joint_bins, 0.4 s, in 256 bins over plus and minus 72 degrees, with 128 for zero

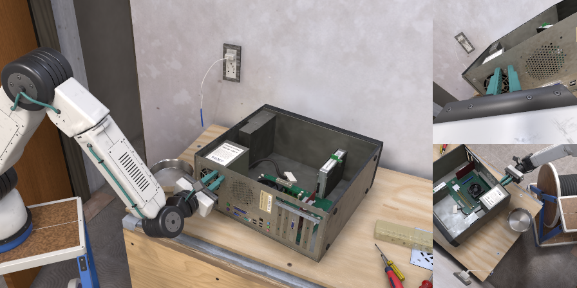R joints 124 32 116 108 80 -134, 69 -645 1017, 58 -82 0, -78 -56 -27, 15. Camera -808 -350 1725, 80 -27 -54, -31 -95 0

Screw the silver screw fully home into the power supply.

128 128 128 128 128 128 0
